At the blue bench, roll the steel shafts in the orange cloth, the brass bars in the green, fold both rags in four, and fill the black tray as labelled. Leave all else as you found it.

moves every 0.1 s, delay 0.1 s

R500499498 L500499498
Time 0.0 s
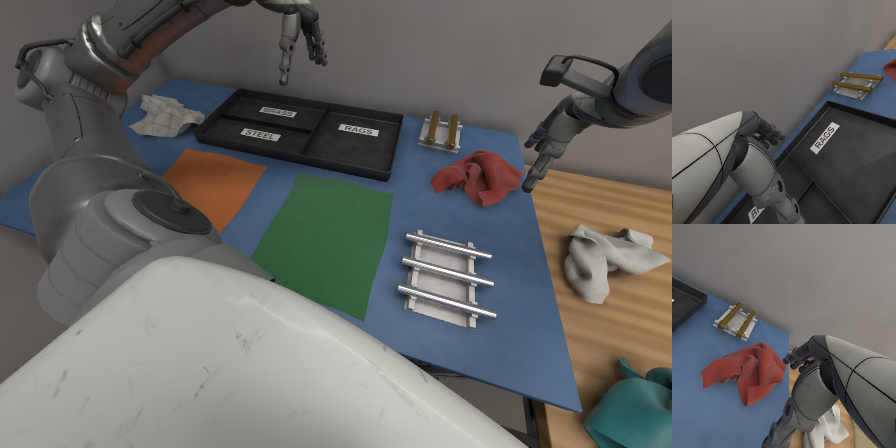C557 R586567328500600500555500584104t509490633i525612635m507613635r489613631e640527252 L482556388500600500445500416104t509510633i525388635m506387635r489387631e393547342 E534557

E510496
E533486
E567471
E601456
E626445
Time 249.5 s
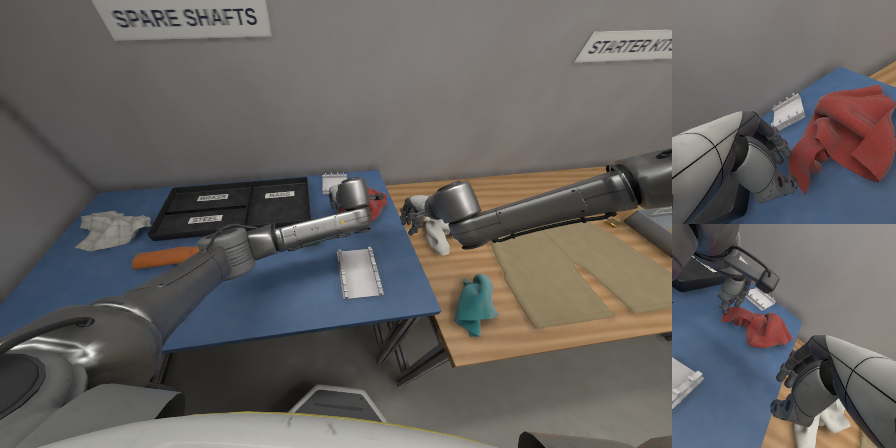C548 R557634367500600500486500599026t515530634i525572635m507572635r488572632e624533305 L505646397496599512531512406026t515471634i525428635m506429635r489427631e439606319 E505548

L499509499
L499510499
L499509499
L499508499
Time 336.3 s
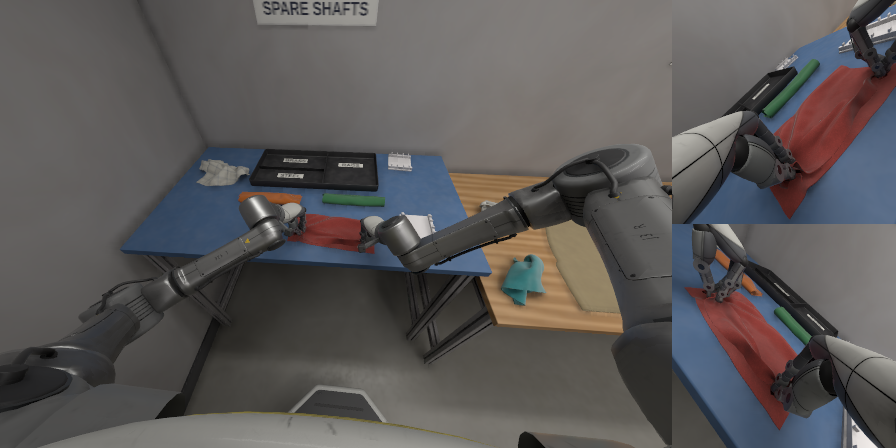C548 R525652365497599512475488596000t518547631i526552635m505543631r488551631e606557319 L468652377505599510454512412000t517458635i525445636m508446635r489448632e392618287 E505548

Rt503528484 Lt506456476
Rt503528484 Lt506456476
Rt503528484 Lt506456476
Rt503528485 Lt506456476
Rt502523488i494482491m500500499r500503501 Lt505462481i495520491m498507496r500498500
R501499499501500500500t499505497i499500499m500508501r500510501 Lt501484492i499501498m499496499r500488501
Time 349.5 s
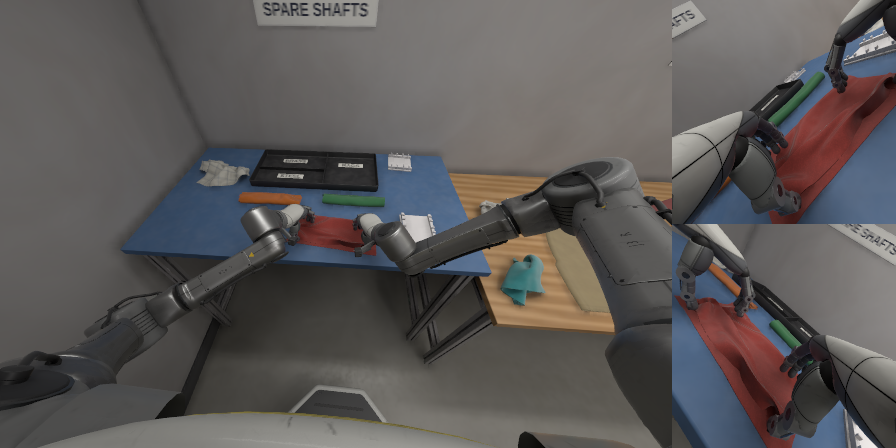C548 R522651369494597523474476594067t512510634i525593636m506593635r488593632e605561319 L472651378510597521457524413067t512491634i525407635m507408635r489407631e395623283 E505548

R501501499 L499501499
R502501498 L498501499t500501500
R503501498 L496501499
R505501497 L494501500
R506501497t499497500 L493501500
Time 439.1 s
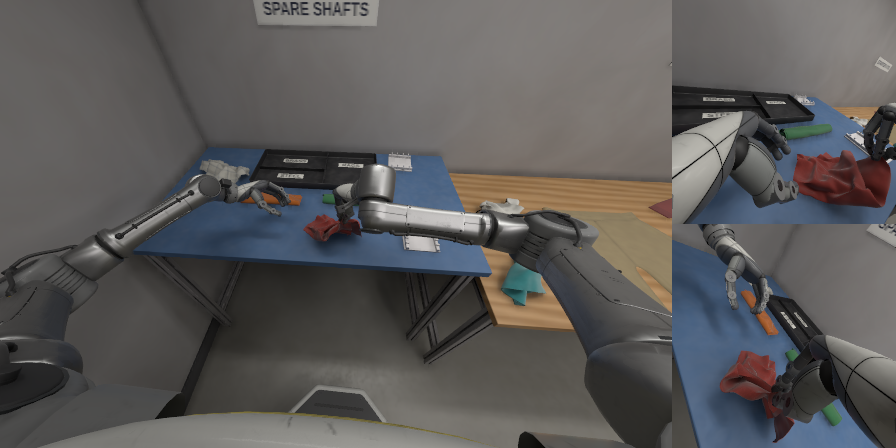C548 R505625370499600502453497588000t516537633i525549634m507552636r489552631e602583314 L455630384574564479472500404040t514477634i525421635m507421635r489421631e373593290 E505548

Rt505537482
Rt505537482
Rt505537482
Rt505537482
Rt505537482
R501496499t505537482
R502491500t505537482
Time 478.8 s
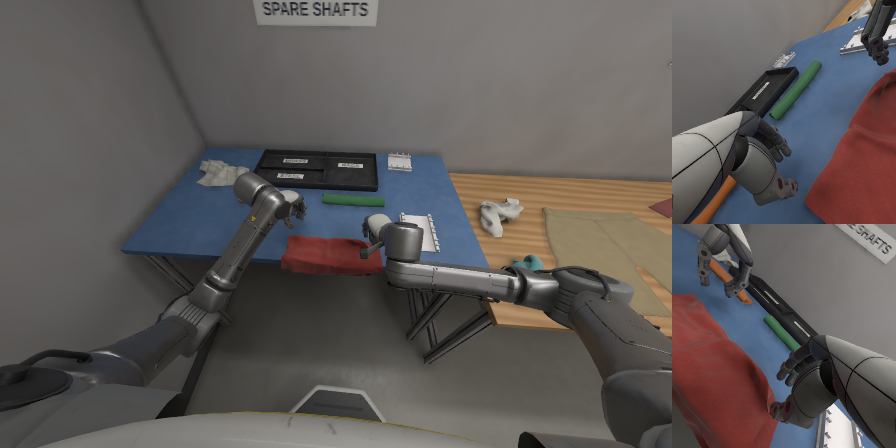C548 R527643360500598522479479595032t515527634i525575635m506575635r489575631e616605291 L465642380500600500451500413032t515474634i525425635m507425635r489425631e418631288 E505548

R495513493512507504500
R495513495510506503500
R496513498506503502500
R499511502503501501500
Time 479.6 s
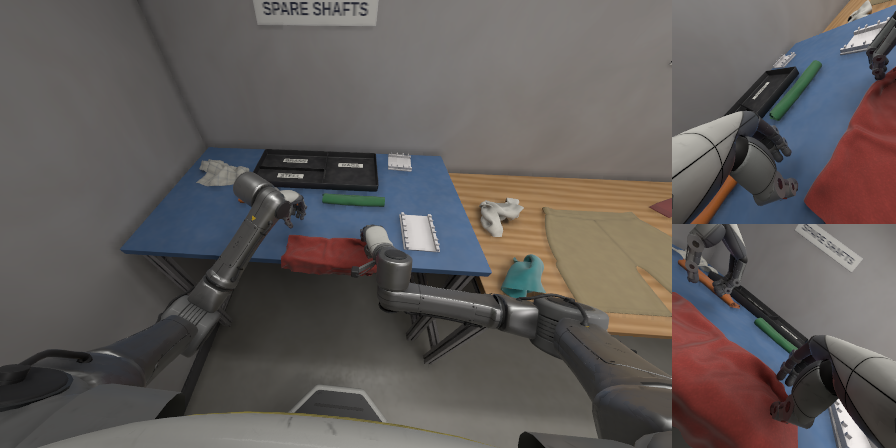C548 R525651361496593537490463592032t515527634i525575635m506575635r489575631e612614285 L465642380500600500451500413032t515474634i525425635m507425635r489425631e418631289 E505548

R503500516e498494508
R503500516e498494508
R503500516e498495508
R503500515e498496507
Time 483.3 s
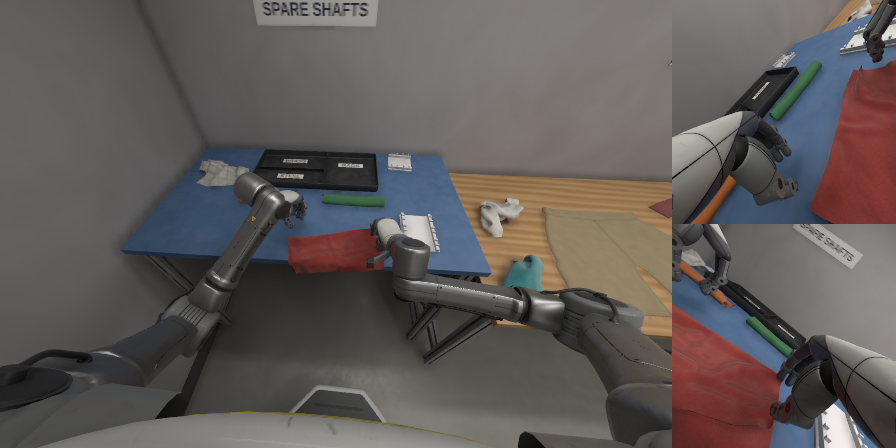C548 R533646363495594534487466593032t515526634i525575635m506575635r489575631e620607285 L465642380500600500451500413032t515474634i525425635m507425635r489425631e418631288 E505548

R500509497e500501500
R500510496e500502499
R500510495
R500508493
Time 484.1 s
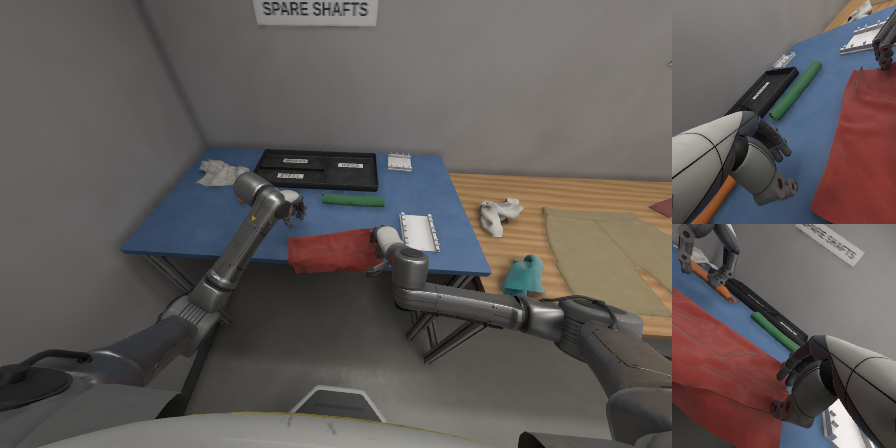C548 R533651359495594534487465593029t515530633i525575635m506575635r489575631e620610281 L465642380500600500451500413032t515474634i525425635m507425635r489425631e418631289 E505548

R500500488t499495501
R500500488t499495501
R501501488t499495501
R500500488t499494501
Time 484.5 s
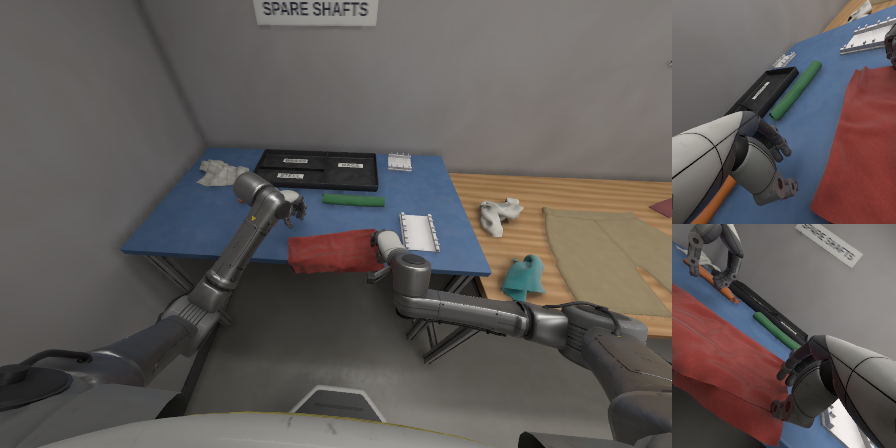C548 R533651354495594534487465593029t515529634i525575635m506575635r489575631e621611279 L465642380500600500451500413032t515474634i525425635m507425635r489425631e418631289 E505548

R500499489t499493501
R500497490e503497500
R501492493t499494501e503494503
R500486496
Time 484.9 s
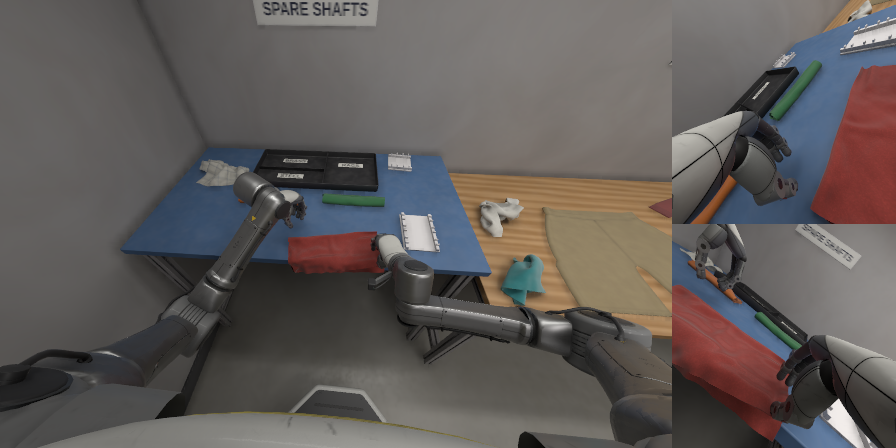C548 R534651351495594534487465593034t514525634i525575635m506575635r489575631e622610278 L465642380500600500451500413032t515474634i525425635m507425635r489425631e418631289 E505548

R500486498t500501500
R499488498t501504499
R500493499
hold
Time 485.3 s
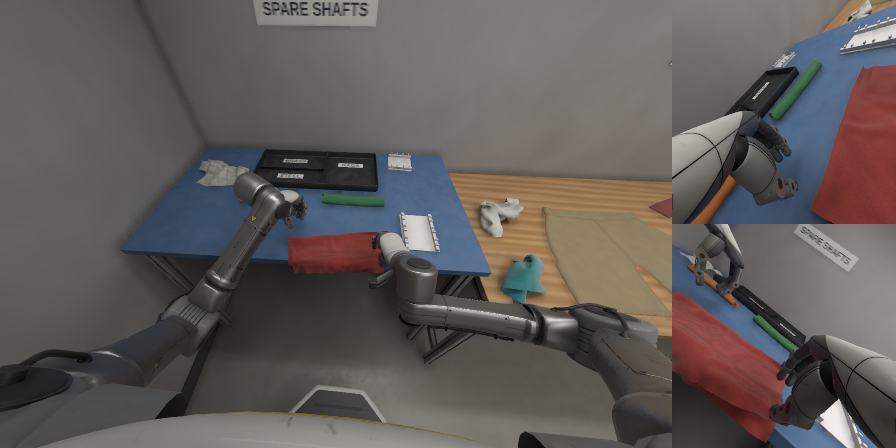C548 R534646350495594534487466593034t514525634i525575635m506575635r489575631e623609279 L465642380500600500451500413032t515474634i525425635m507425635r489425631e418631289 E505548

Rt500501500
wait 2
R499501502
R499503505
R499505509
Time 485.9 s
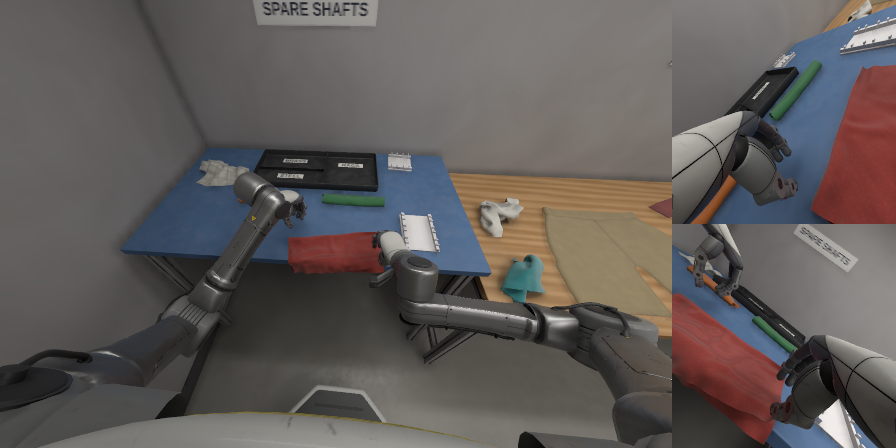C548 R534646351495594534487466593032t515527634i525575635m506575635r489575631e622609279 L465642380500600500451500413032t515474634i525425635m507425635r489425631e418631289 E505548

R499507512
R499509510
R499509506
R499508500500500500500
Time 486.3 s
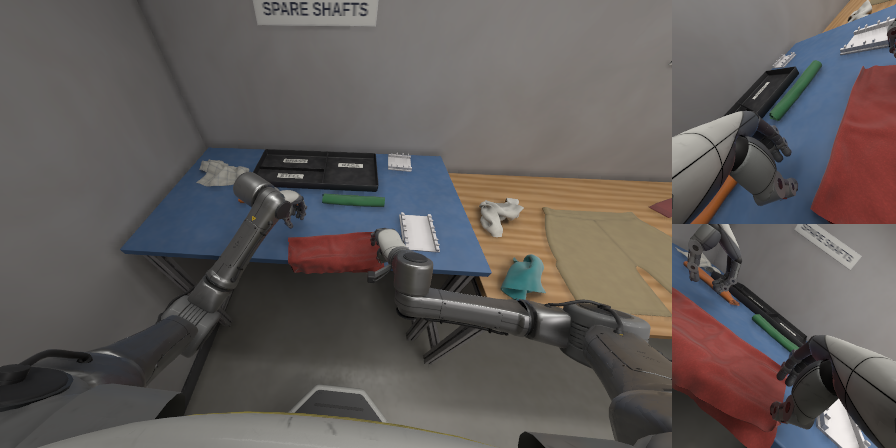C548 R533650355495594534487466593032t515527634i525575635m506575635r489575631e621610280 L465642380499600500451500413032t515474634i525425635m507425635r489425631e418631288 E505548

R500505496
R500502492
R500501489e503499498
R500500488e503499497
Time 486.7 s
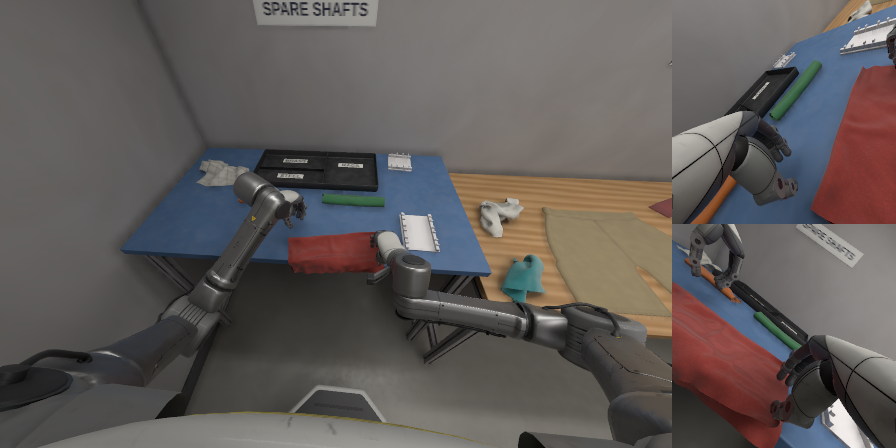C548 R533651354495594534487466593030t515529634i525575635m506575635r489575631e621611279 L465642380500600500451500413032t515474634i525425635m507425635r489425631e418631289 E505548

R501499489t499496501
R500497489
R499494488t499496500
R498493490t499497500
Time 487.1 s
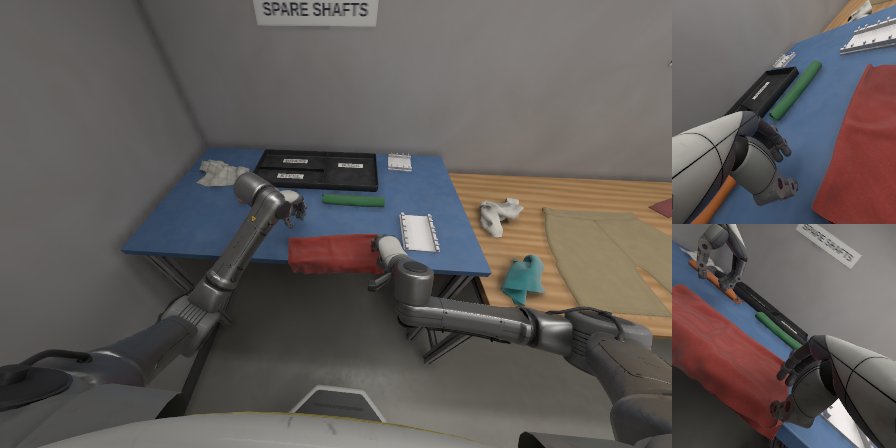C548 R533651350495594534487466593031t515528634i525575635m506575635r489575631e622611277 L465642380500600500451500413032t515474634i525425635m507425635r489425631e418631288 E505548

R498493492t500500499
Rt500501500
R500498498
hold
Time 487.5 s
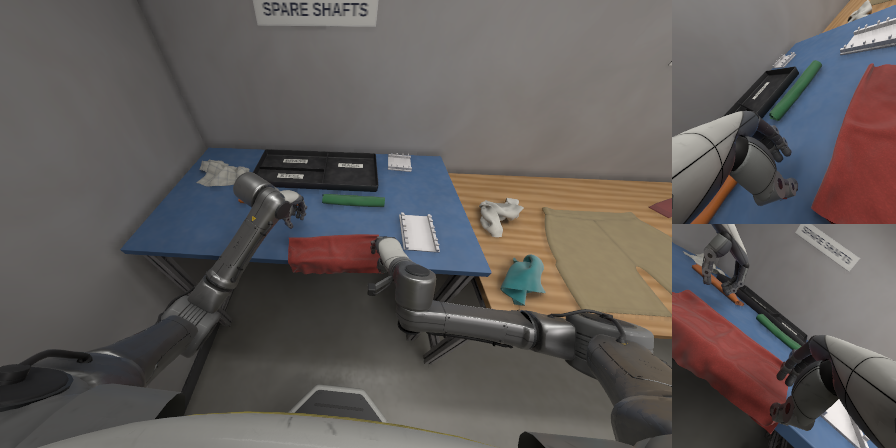C548 R533649347495594534487466593033t515526634i525575635m506575635r489575631e622612276 L465642380500600500451500413032t515474634i525425635m507425635r489425631e418631289 E505548

Rt500501500
Rt500498500i500502500m500503500r500503500 L500499498500501500500t500502500i500498500m500498500r500498500
R498498497502500500500t499494500i500506500m500506500r500506500 L502499498500502499500t499506500i500494500m500494500r500494500
R496498494504500500500t499491500i500509500m500509500r500509500 L504499497500504499500m500495500
R492497489507500501500t498490500i500510500m500510500r500510500 L508499496500507500500
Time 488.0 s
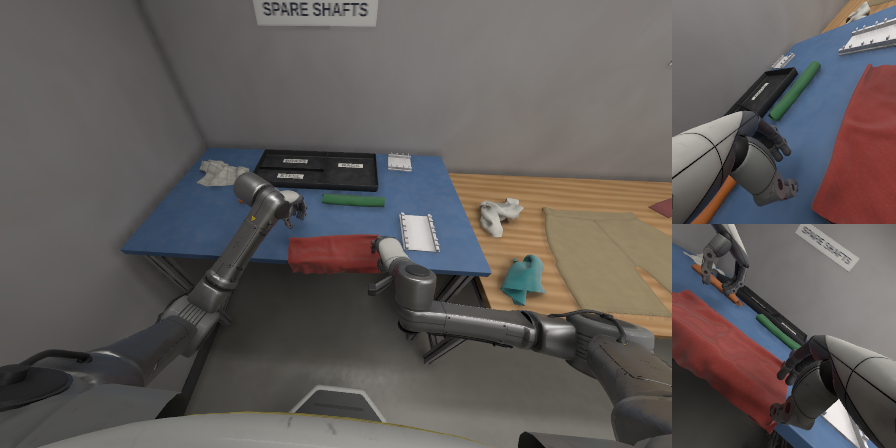C548 R533649346495593535487464593040t514523634i525579635m506579635r489580631e622613276 L465642380500600500450500414040t514477634i525421635m507421635r489421631e418631289 E505548

R490496485511501501500t499492500i500508500m500508500r500508500 L511499494501511500500t500501500
R487496481514501501500e490519485 L515499493501514499500
R484496478516501502500e488520484 L518498491501516498500
R483497477517501502500e486521482 L519498491501517499500
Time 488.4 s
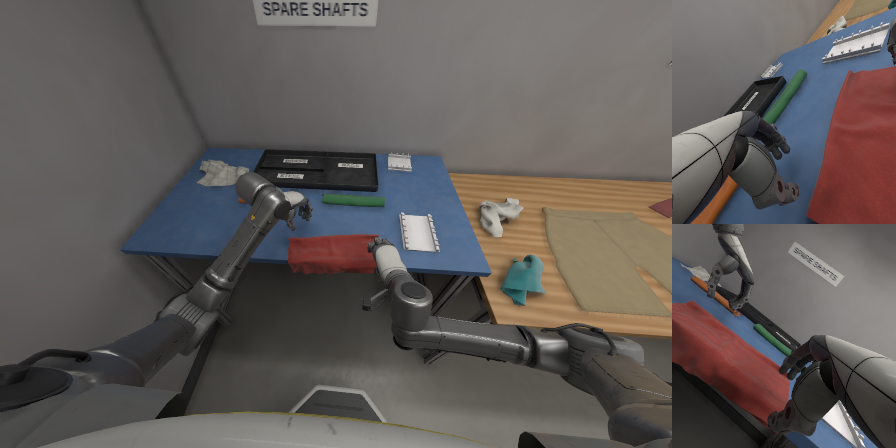C548 R528647341494587550489450586058t513514634i525588635m506588635r489589631e618620269 L471642378501600501436501423043t514479634i525419635m507419635r489419631e417630290 E505548

R483498478518502502500e484520482 L519499492501517499500
R481501480518502502500e482519485 L519500492500517499500
R480504483518501502500e481518489 L519500493500517499500
R479509487518501501500 L519501493500517499500
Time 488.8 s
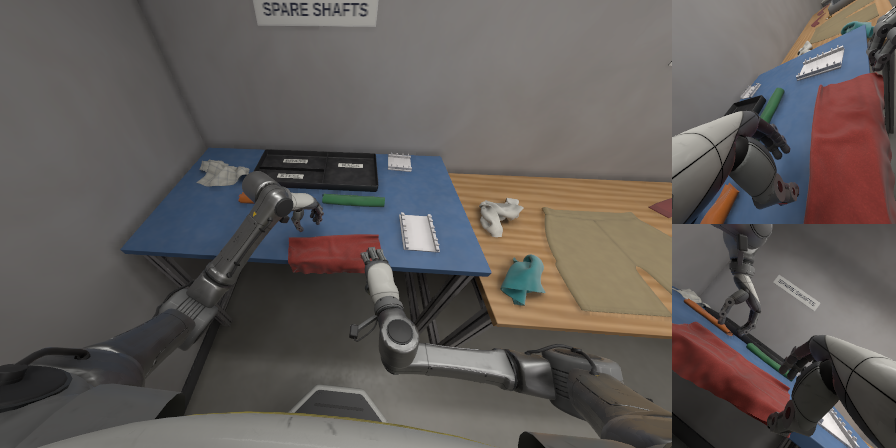C548 R521646334493571570493430571059t512513634i525589635m506589635r489589631e611628263 L479642375502600502419502441043t514479634i525419635m507419635r489419631e417628293 E505548

R478513490517501501500 L520502494500517499500
R476514492517501501500 L520502494500517499500
R476515492517501501500 L520502494500517499500
R478515495515501501500 L519503494500515500500
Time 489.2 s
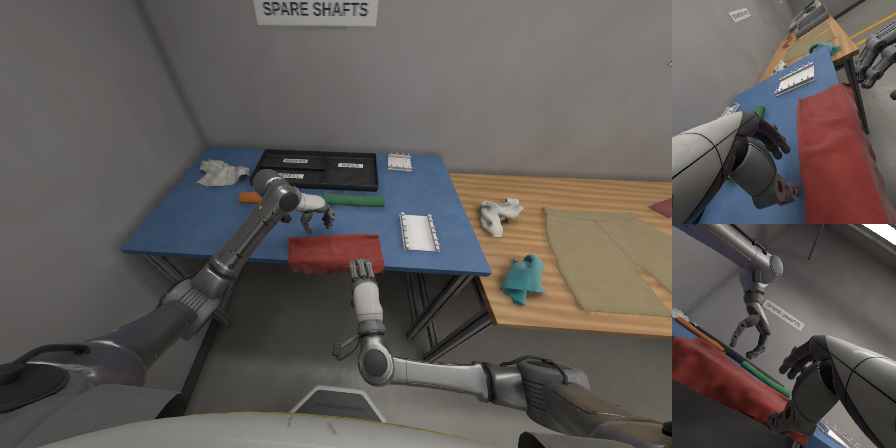C548 R514649331494554584495416554059t512513634i525589635m506589635r489589631e603633261 L486643373503600501409503459043t514479634i525419635m507419635r489419631e418625297 E505548

R481515498513500501500 L518503494500514500500
R484514502510500501500 L515503495500511500500
R486513506506500501500 L512504496500509499500
R489511510 L509505497500507499500
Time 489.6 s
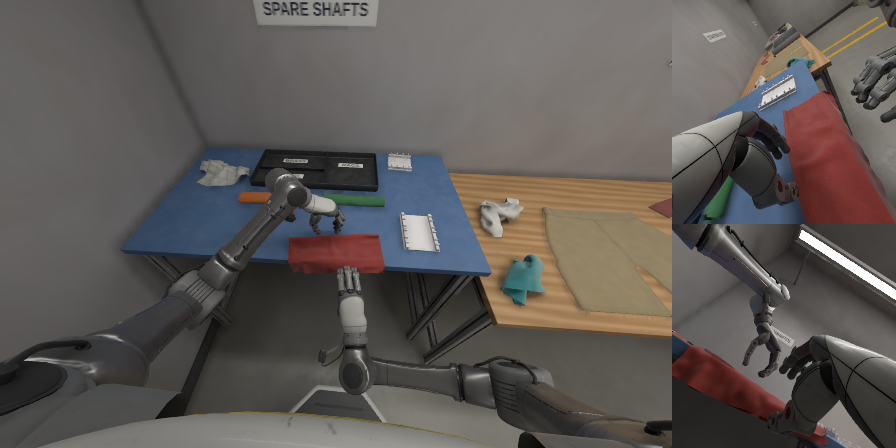C548 R505656330494535593498406535059t512513634i525589635m506589635r489589631e590638262 L494645371503600501402503480043t514479634i525419635m507419635r489419631e421623301 E505548

R492510513501500500500e487500511 L507505498500506500500
R494509512e489499511 L506504498500505500500
R495507510 L505504498500504500500
R496505507 L504502498
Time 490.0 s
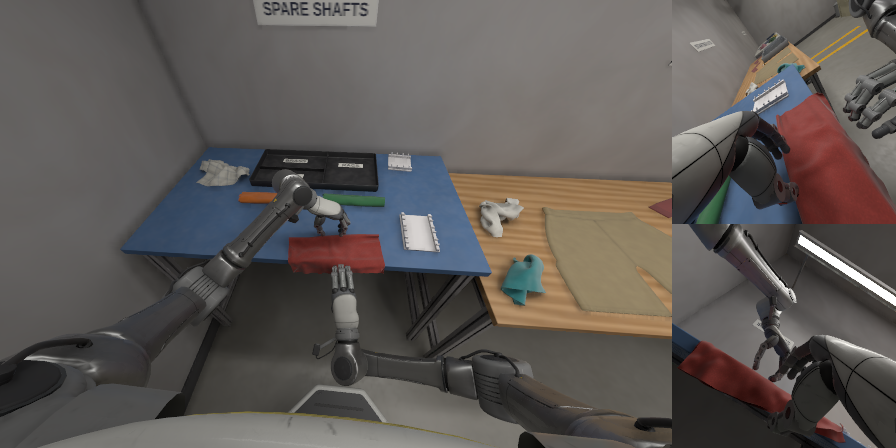C548 R501660335494533594498406533059t512513634i525589635m506589635r489589631e585638265 L497647371503600500401503488043t514479634i525419635m507419635r489419631e422622302 E505548

R497503504 L503501498500501500500
R499501501 L501500498500501500500
hold
hold
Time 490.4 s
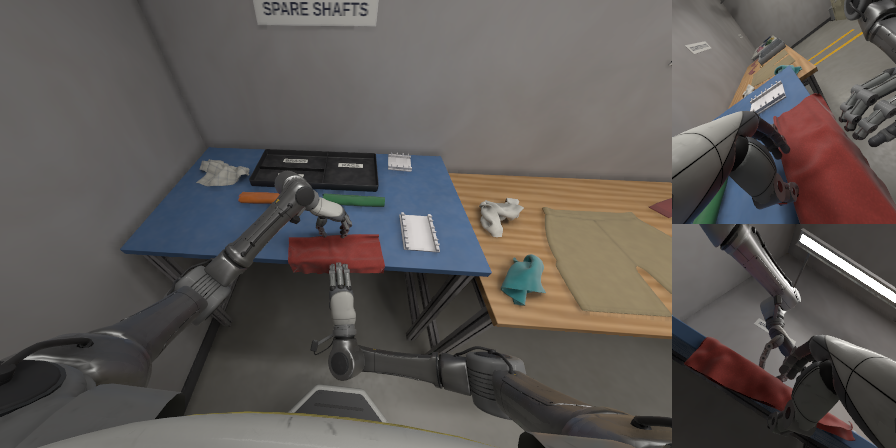C548 R500661337494534594498406534059t512513634i525589635m506589635r489589631e584639266 L498648370503600500401503490043t514479634i525419635m507419635r489419631e423622303 E505548

hold
R500499501
R500499503 L500500499
R500499507 L501502499500501500500
R500499510 L501504498
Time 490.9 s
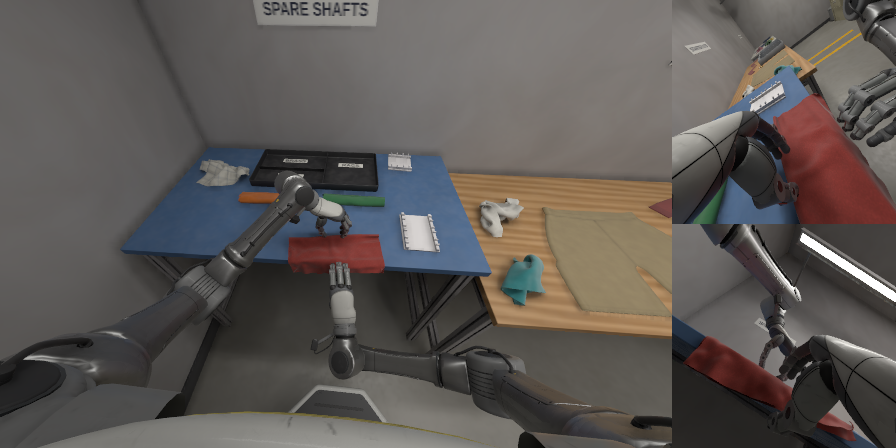C548 R500661338494534594498406534059t512513634i525589635m506589635r489589631e584638267 L498648370503600500401503490043t514479634i525419635m507419635r489419631e423622303 E505548

R499498512 L501504498500501500500
R499498513 L501504498500501500500
R500498512 L501504498500502500500e505502499
R500497511 L501505498
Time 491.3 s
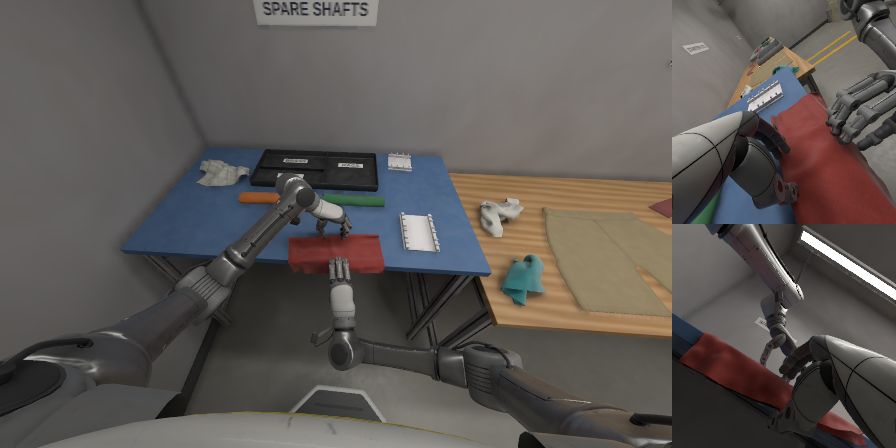C548 R500661344494534594498406534059t512513634i525589635m506589635r489589631e583637270 L498651370503600500400503492043t514479634i525419635m507419635r489419631e424623302 E505548

R500495507 L501504498
R500492503 L501504498
R500490499 L500504499
R500488498 L500504499
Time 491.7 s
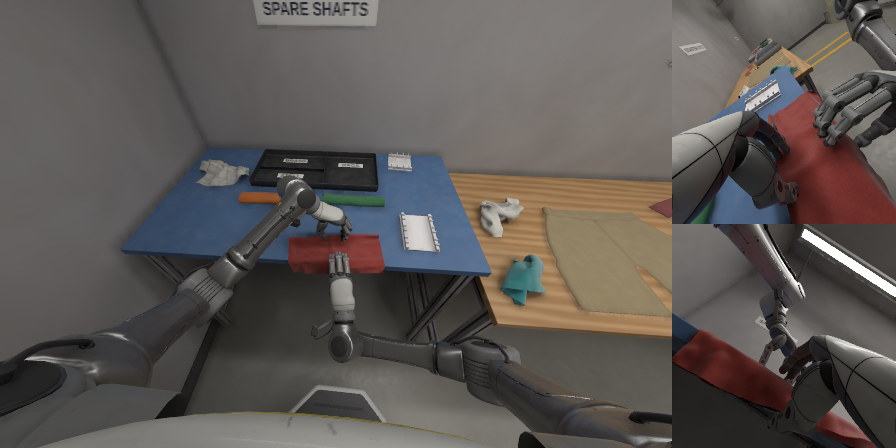C548 R500659346494534594498406534059t512513634i525589635m506589635r489589631e583637271 L498653370503600500400503493043t514479634i525419635m507419635r489419631e424623301 E505548

R500488498
R500488498 L500502499
R500488498500500500500
R500489499
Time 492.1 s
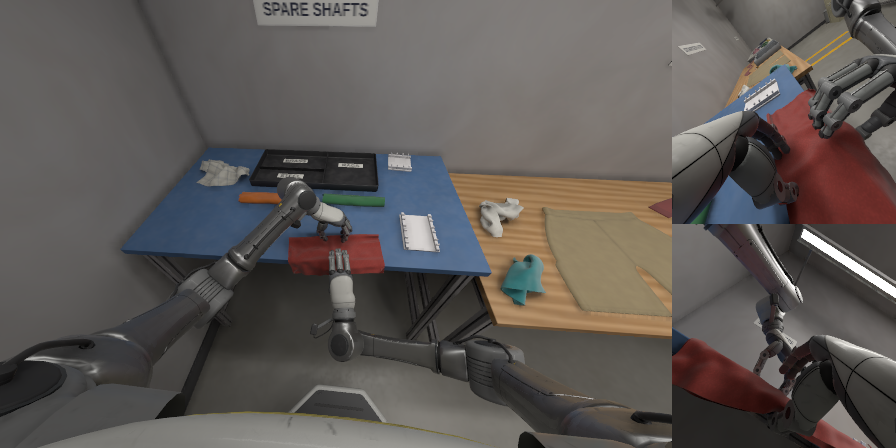C548 R500654346494534594498406534059t512513634i525589635m506589635r489589631e585636271 L498653370503600500400503493043t514479634i525419635m507419635r489419631e424623302 E505548

R500491499
R501494499 Lt500501501
hold
hold
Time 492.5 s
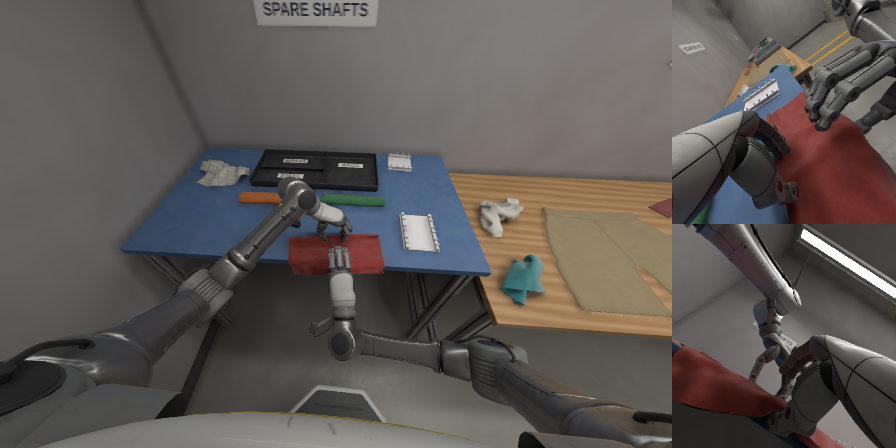C548 R500651346494534594498406534059t512513634i525589635m506589635r489589631e586636271 L498653370503600500400503493043t514479634i525419635m507419635r489419631e424623302 E505548

hold
Rt500503500i500498500m500499500r500498500
Rt501506500i500495500m500495500r500495500
Rr500495500
Rt501505500i500495500m500496500r500495500 Lt500502500
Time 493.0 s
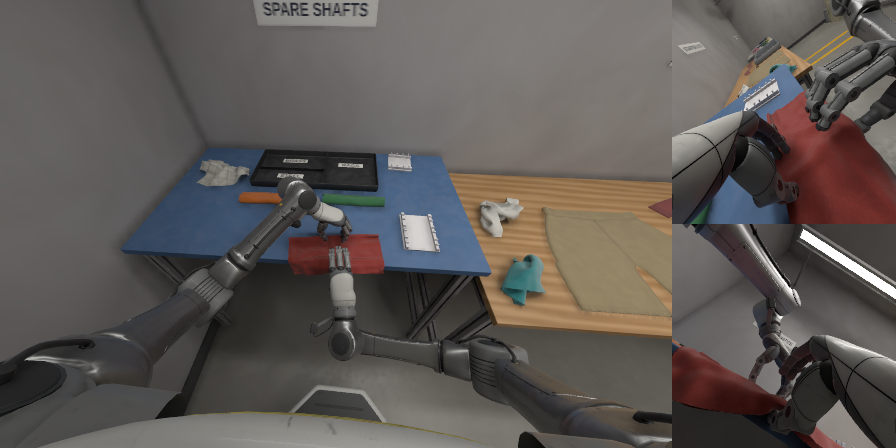C548 R500651346494534594498406534051t513518634i525584635m506585635r489585631e585636271 L498653370503600500400503493043t514479634i525419635m507419635r489419631e424623302 E505548

Rt501504500i500495500m500496500r500495500
Rt501504500i500495500m500496500r500495500
Rt501504500i500495500m500496500r500495500
Rt501504500i500495500m500496500r500495500
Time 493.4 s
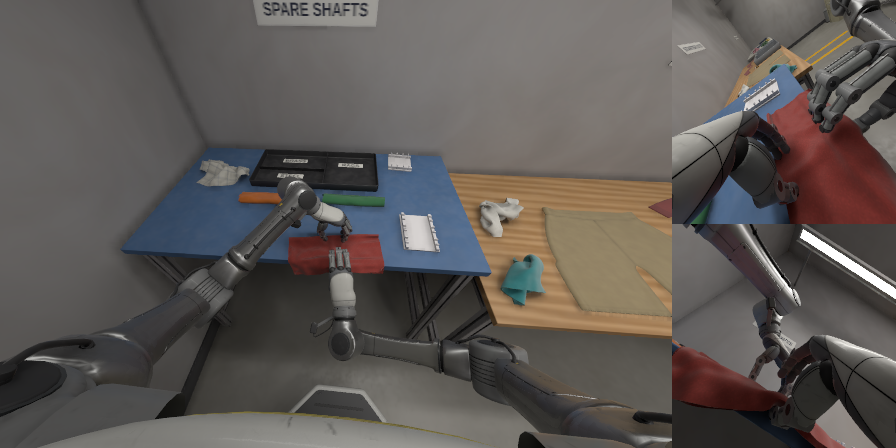C548 R500651346494534594498406534040t514523634i525578635m506580635r489579631e585636271 L498653370503600500400503493043t514479634i525419635m507419635r489419631e424623302 E505548

Rt501504500i500495500m500496500r500495500
Rt501504500i500495500m500496500r500495500
Rt501504500i500495500m500496500r500495500
Rt501504500i500495500m500496500r500495500
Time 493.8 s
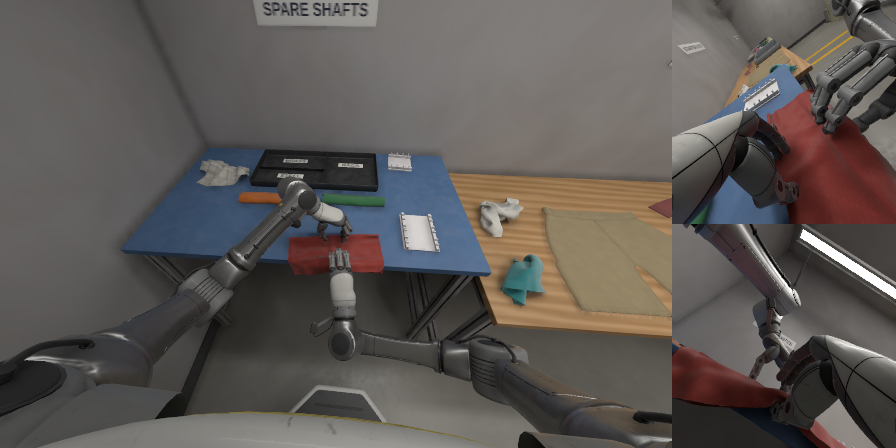C548 R500651346494534594498406534031t515527634i525573635m506576635r489573631e585636271 L498653370503600500400503493043t514479634i525419635m507419635r489419631e424623302 E505548

Rt501504500i500495500m500496500r500495500
Rt501504500i500495500m500496500r500495500
Rt501504500i500495500m500496500r500495500
Rt501504500i500495500m500496500r500495500
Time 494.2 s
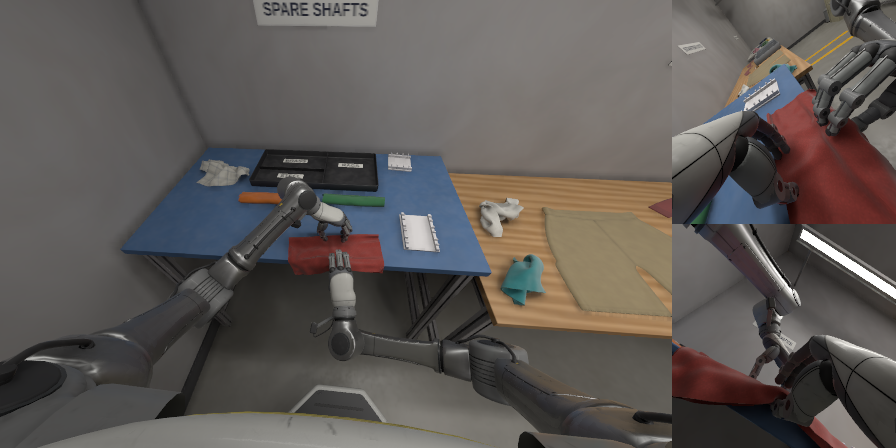C548 R500651346494534594498406534021t515531634i525566635m506570635r489566631e585636271 L498653370503600500400503493043t514479634i525419635m507419635r489419631e424623302 E505548

Rt501505500i500495500m500496500r500495500
Rt501506500i500495500m500496500r500495500
Rt501507500i500495500m500496501r500495500
Rt501508500i500494500m500496501r500495500 Lt500502500
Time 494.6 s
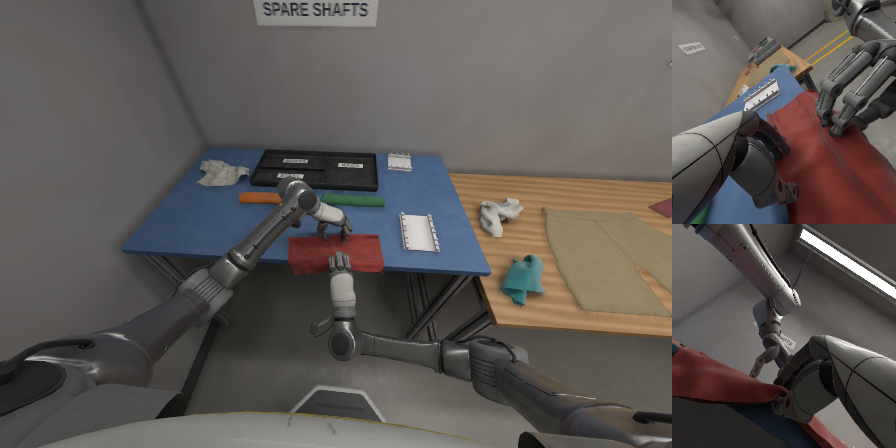C548 R500651346494535594498406534013t515533635i525560636m506565635r489560632e585636271 L498653370503600500400503493043t514479634i525419635m507419635r489419631e424623302 E505548

Rt502509499i500494500m500495500r500494500
Rt502511498i500494499m500494499r500494500
Rt502512499i500495499m500494500r500495500 L500502499
Rm500495500
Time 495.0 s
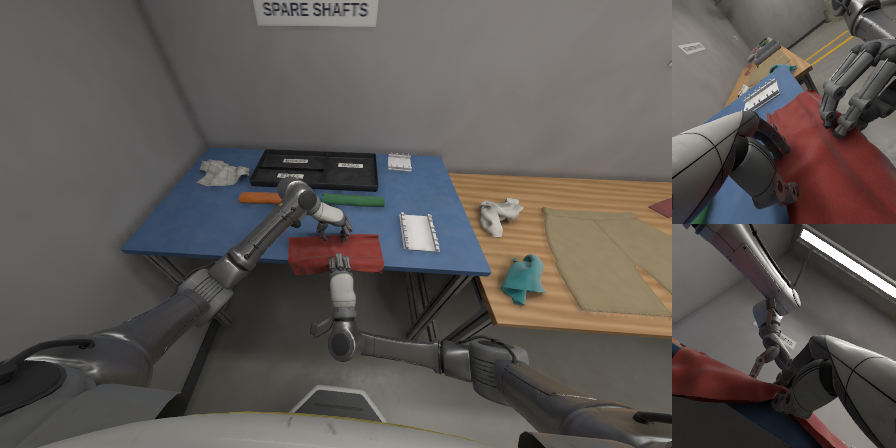C548 R500652346494535594498406535004t516535636i525553635m506558635r489553632e585636271 L498653370503600500400503493044t514479634i525419635m507419635r489419631e424623302 E505548

Rt502513498m500495500
Rt503515498m500494500
R500499502t503519495i498496499m500498499
Rt505535487i496487494m500494496
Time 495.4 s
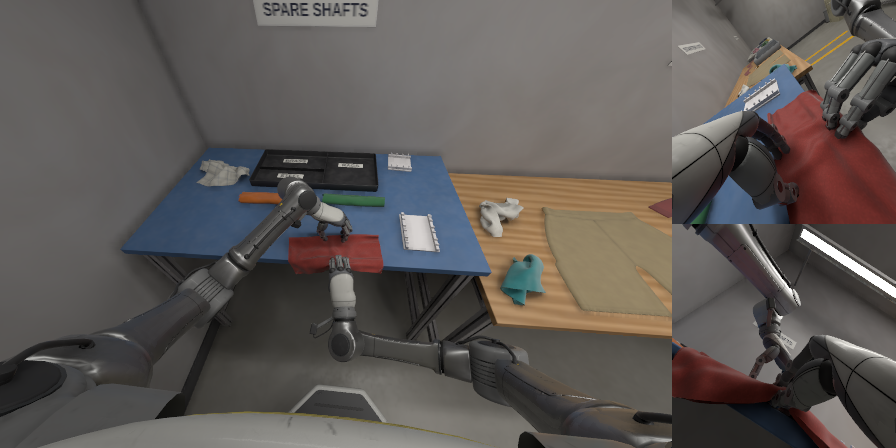C548 R500652345494535594498406535000t516537637i525553635m506553636r489551632e585636271 L498653370503600500400503493044t514479634i525419635m507419635r489419631e424623302 E505548

Rt507550476i494479489m499490493
Rt507550474i493477488m499488493
Rt507547477i493479489m499489494
R500500498t505538483i495482491m501492496
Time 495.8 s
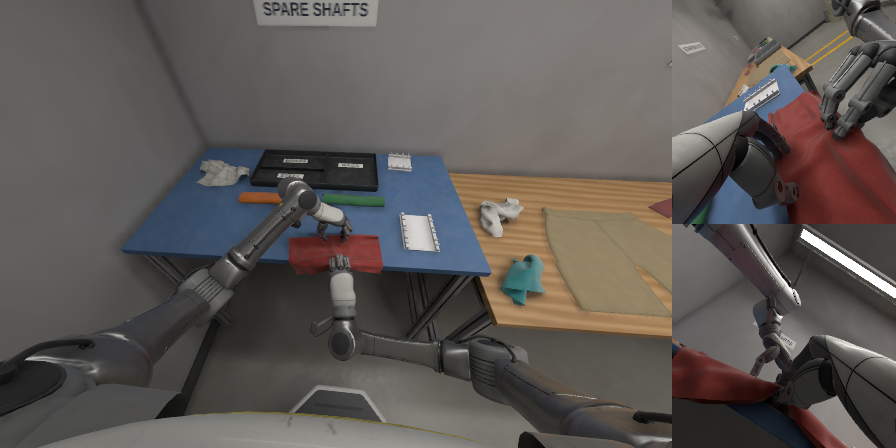C548 R500651346494534594498406534000t517541636i526553635m505552634r489551632e585636271 L498653370503600500400503493044t514479634i525419635m507419635r489419631e424623302 E505548

Rt504530489i496487494m501495498
R500501498t504529489 Lt500501501
Rt503527490i496487494
R501501499t503527490i495487495
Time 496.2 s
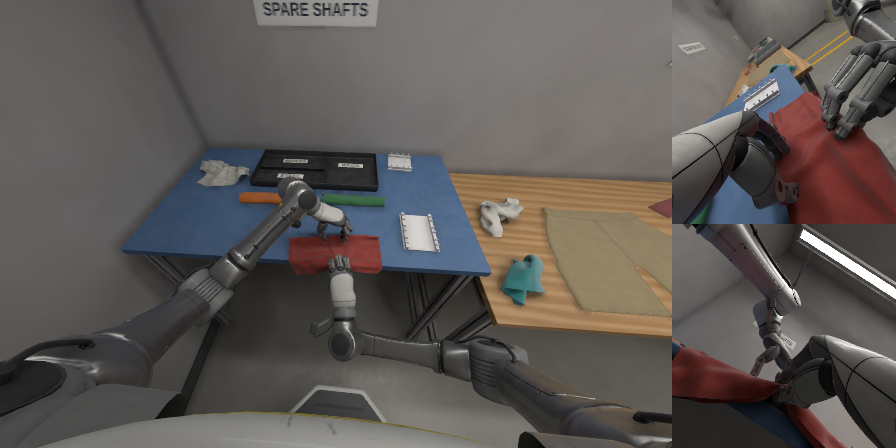C548 R500652346494534594498406534000t517542636i527554636m506554635r489551632e585636271 L498653370503600500400503493044t514479634i525419635m507419635r489419631e424623302 E505548

R501500499t503527490
R501500499t503527490m500494497
R500500498t503527490
R500501498t503527490 Lt500502500
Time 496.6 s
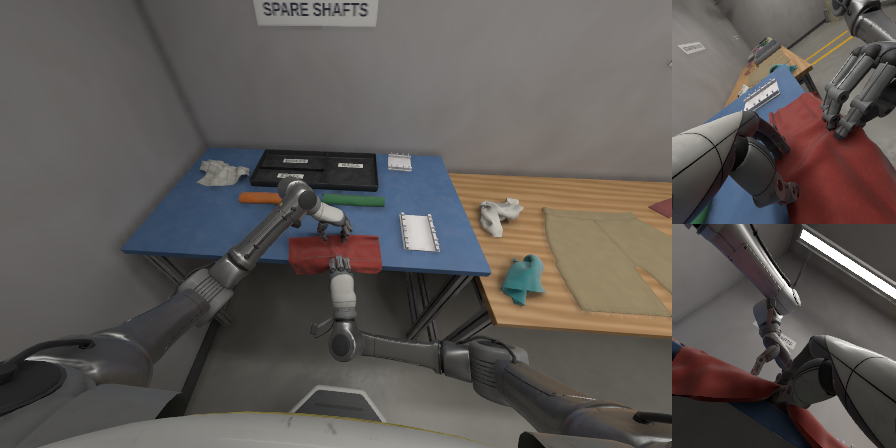C548 R500652345494534594498406534000t517542636i526554636m507553635r489551632e585636271 L498653370503600500400503493043t514479634i525419635m507419635r489419631e424623302 E505548

Rt503527490
R501501499t503527490
Rt503527490
R501501499t503527490
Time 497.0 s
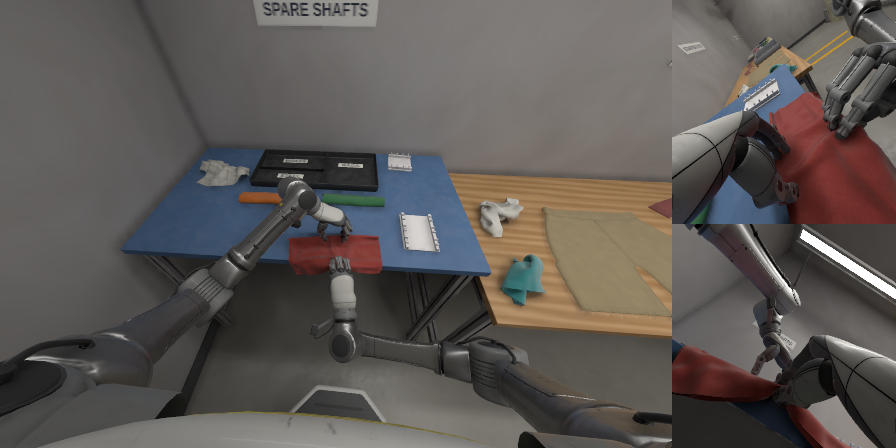C548 R500653345494534594498406534000t517542636i526554636m507553635r489551632e585636271 L498653370503600500400503493044t514479634i525419635m507419635r489419631e424623302 E505548

R501501499t504529489i496486494
Rt504530489i495485494
R501501499t504531488m499493496
Rt504531488i495484493
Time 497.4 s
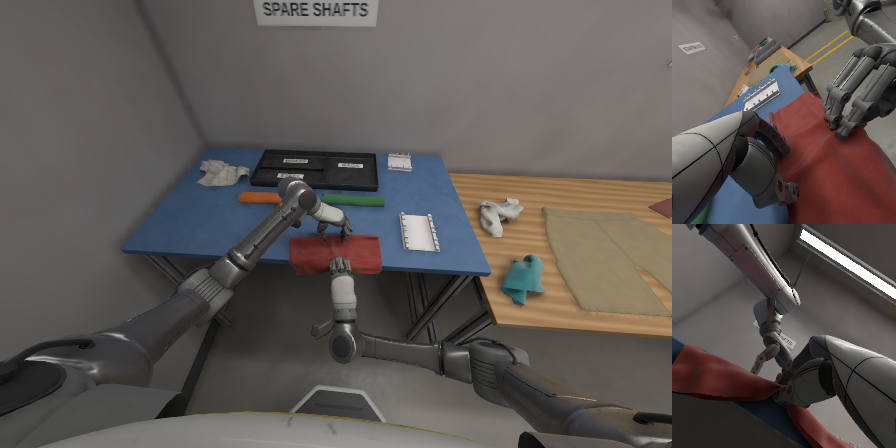C548 R500653345494534594498406534000t517542636i521556636m507553635r489551632e586636270 L498653370503600500400503493044t514479634i525419635m507419635r489419631e424623302 E505548

R500500498t504532487i499481492
R500500498t504529489i499483493m499494497
Rt503527490i495487495
Rt503527490m500494497
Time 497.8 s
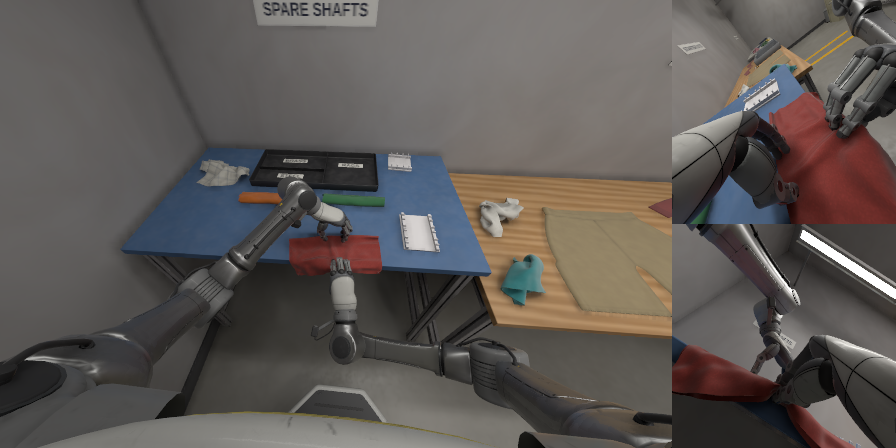C548 R500654344494534594498406534000t517542636i523555636m506553635r489551632e586636270 L498653370503600500400503493044t514479634i525419635m507419635r489419631e424623302 E505548

Rt503527490
Rt503527490
Rt503527490
Rt503527490 Lt500501500
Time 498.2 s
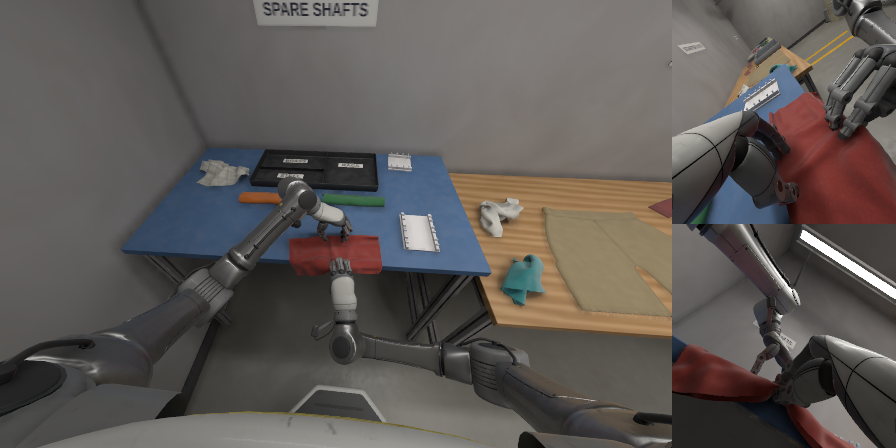C548 R501654344494534594498406534000t517542636i527553635m507554635r489551632e586636270 L498653370503600500400503493044t514479634i525419635m507419635r489419631e424623302 E505548

Rt503527490
Rt503527490
Rt503527490
Rt503527490
Rt503527490
Rt503527490 Lt500498500i500502500m500503500r500503500
Rt503527490 L501502499t501496500i500504500m500505500r500505500
Rt503527490 L502502499i500504500m500505500r500505500
Rt503527490 L504502499t501496500i500504500m500505500r500505500
Rt503527490 L505502499i500504500m500505500r500505500
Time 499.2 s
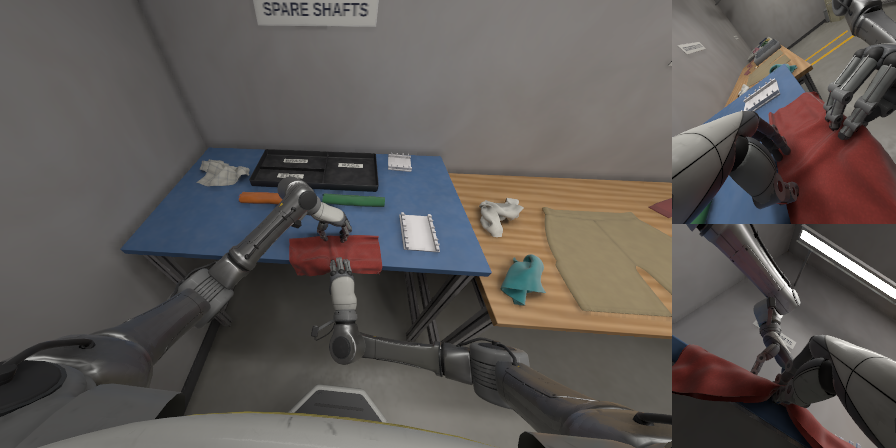C548 R501654344494534594498406534000t517542636i527553635m507554635r489551632e586636270 L499653370503600500400503493039t514479634i525423635m507424635r489424631e425623302 E505548

Rt503527490 L505502499t500499500i500504500m500505500r500505500
Rt503527490 L505502499500501499500t500499500i500504500m500505500r500505500
Rt503527490 L505502498i500504500m500505500r500505500
Rt503527490 L505502498i500504500m500505500r500505500
